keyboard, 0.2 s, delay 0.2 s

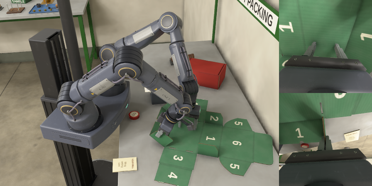R 34 906 999, -44 88 19, -35 3 -94, 2. L 180 971 1121, 0 100 0, -95 0 32, 64. Base. Camera 986, -3 56 83, 100 6 0

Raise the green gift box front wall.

R> d11 f1 s5 i3 j8 x2
